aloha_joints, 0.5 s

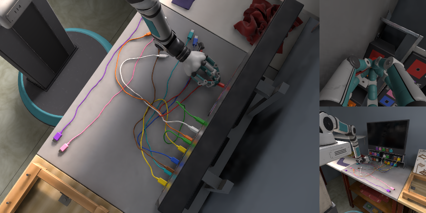R joints -25 93 73 31 -59 23, 736 197 39, 95 -4 -32, 26 -52 82, 4, tips 0 -12 145, 8 -4 144, 5 7 144, -6 6 143, -14 -2 145. Torso joints 875. Base. Camera 749 -245 1274, -11 19 -98, 85 53 1
[-0.440, 1.628, 1.271, 0.539, -1.032, 0.399, 0.02, 0.000, -0.012, 0.145, 0.008, -0.004, 0.144, 0.005, 0.007, 0.144, -0.006, 0.006, 0.143, -0.014, -0.002, 0.145, 0.875, 0.000, 0.000, 0.000]

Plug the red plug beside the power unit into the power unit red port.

[-0.425, 1.649, 1.191, 0.533, -0.993, 0.376, 0.00, 0.000, -0.001, 0.139, -0.004, 0.001, 0.135, -0.002, -0.003, 0.135, 0.002, -0.003, 0.136, 0.004, 0.001, 0.135, 0.875, 0.000, 0.000, 0.000]
